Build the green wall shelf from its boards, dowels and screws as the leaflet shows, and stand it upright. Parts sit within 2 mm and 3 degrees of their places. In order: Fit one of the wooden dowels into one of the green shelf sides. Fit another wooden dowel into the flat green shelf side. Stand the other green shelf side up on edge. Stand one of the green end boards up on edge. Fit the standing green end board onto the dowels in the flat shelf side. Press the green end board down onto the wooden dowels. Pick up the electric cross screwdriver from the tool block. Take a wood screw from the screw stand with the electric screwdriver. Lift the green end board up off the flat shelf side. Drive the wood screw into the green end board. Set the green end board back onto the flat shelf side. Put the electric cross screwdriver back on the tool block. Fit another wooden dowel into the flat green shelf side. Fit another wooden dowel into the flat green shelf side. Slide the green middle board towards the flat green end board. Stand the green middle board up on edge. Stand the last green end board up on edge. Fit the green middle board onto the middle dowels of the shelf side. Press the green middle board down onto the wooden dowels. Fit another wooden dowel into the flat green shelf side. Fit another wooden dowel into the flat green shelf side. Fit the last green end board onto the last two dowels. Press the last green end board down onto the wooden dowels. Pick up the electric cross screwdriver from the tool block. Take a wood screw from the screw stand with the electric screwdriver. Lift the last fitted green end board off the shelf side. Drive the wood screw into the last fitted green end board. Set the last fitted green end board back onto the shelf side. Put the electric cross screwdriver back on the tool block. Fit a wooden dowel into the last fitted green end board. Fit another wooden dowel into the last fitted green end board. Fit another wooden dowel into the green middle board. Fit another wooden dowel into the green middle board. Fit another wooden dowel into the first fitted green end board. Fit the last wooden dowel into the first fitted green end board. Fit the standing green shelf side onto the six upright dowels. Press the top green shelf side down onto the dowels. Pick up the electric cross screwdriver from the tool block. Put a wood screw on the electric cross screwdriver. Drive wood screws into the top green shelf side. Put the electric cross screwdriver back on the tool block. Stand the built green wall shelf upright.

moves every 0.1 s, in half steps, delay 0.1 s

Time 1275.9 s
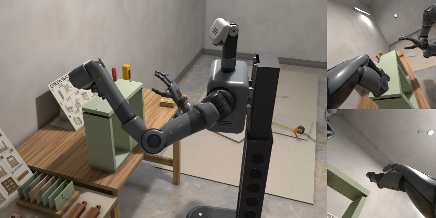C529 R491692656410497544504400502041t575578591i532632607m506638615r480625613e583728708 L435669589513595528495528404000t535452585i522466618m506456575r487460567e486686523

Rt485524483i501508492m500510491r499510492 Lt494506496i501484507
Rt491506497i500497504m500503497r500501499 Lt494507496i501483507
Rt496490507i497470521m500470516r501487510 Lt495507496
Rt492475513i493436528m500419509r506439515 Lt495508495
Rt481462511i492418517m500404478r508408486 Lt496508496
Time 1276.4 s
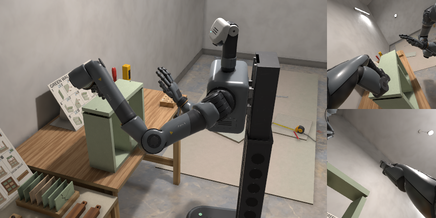C529 R491693656410497544504400502004t558592582i530611621m506614624r481620614e583728708 L435669589513595528495528404000t535454585i522466618m506456575r487460567e486686523

Rt469454500m500430456r506420455
Ri497469497m500472462r503460450 Lt496506496
Rt482479494i499491498 Lt496506496
Rt490493494i500499500m500498493r500499492 Lt494505496
Rt492496495i500504501m500500495r500500497 Lt495505496
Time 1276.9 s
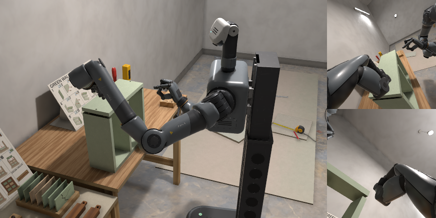C529 R491693656410497544504400502000t534548586i523542622m506544579r487540568e583728708 L435669589513595528495528404000t536456585i522466618m506456575r487460567e486686523

R491486492500498498500i500504502m500500496 L501514504
R477470482501498496500t493497496i500505502 L503532509t494505495
R462458473501494492500t493497495i501509504 L504542513t494504496
R453452465502490488500t493497496i501508503 L502540511t496505496
R450460463503484482500t498499497i500503501 L503526507
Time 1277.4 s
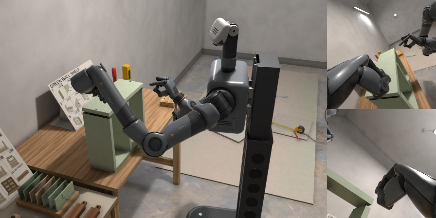C529 R483685650409502541498400501000t528543582i523547624m506544575r487540567e576732703 L435677591513595528495528404000t536456585i522466618m506456575r487460567e488691523

R448474462504478476500t497500498 Lt494505495
R450484463505476472500i500499500 Lt495505496
R450488463505476470500t497501499
R448490462505474470500i500499500e456504482
R447492464505474472500e449498487 L498500500t494505495
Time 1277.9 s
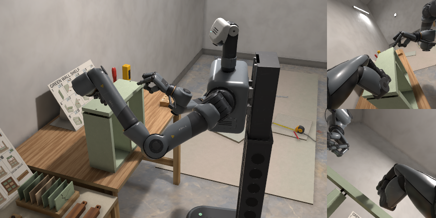C529 R468680640405524521474404495000t524543581i524548624m506544575r487540567e565735697 L436678591513595528495528404000t536456584i522466618m506456575r487460567e489691523

R449494465505474472500t499501500e445494490 Lt495505496
R451496467503474470500e439488491
R451496465505474470500e432480496 Lt494504496
R449496465505474470500e427472501 Lt494505495
R447496466505474470500e426464503 Lt495505496
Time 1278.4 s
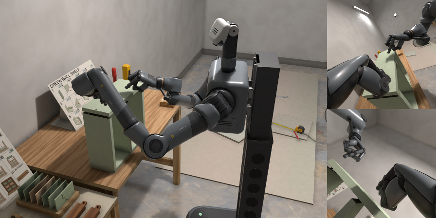C529 R454680630412548501453414483000t523544581i524548624m506544575r487540567e547731695 L435678591513595528495528404000t536456584i522466618m506456575r487460567e488691523

R449496467505476470500e428456506 Lt494505495
R449498467505476470500
R447498466505476470500 Lt495505495
R447498466505476470500 Lt496505496
R447496466503474470500 Lt494505495
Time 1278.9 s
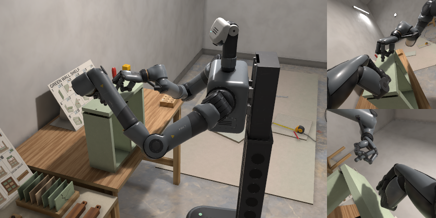C529 R441680620430570485437429467000t523544581i524548624m506544575r487540567e529718696 L435678591513595528495528404000t536456584i522466618m506456575r487460567e489691523

R445496466503474470500 Lt494504496
R445496468505476470500 Lt495505495
R447498468505476470500 Lt494505495
R445496466503476470500 Lt494504496
R445496466503476470500 Lt495505496
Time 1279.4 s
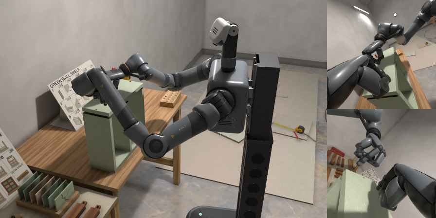C529 R427680610456586474430449449000t523544581i524548624m506544575r487540567e513701693 L435678591513595528495528404000t536456584i522466618m506456575r487460567e489691523

R445498466505476470500 Lt496505495
R447498466505476472500 Lt494505495
R451496469503478474500 Lt495505495
R460496475501482480500 Lt495504496
R471498483503488484500 Lt494505495
